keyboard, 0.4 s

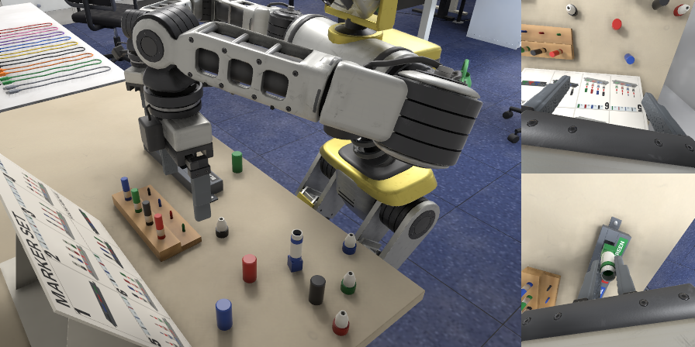R -264 481 962, 0 100 0, 31 0 95, 21. L -103 359 482, 0 100 0, 50 0 -87, 110. Base. Camera 601, 0 57 82, 100 -1 0

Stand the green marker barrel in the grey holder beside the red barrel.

R> f12 e1 x8
